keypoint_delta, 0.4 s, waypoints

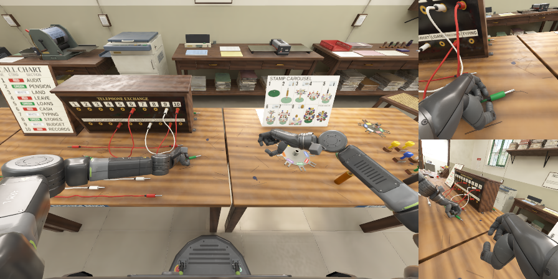R 222 456 369, -52 85 1, -53 -34 78, 7, tips 18 31 106, 18 63 108, 7 44 74, -10 40 66, -21 39 59. L -110 614 423, 49 86 15, 29 0 -96, 7, tips 18 -31 106, 18 -63 108, 6 -44 74, -10 -40 66, -22 -40 59. Base. Head 0 46. Camera 610, 0 73 68, 100 0 0

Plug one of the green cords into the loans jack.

R499499499503502497498499504t500500500i500501500m500500500r500500500l500500499 L499502498499499508501499497t500496500i501505500m499500501r500500500l500500500 B500500499 E503498
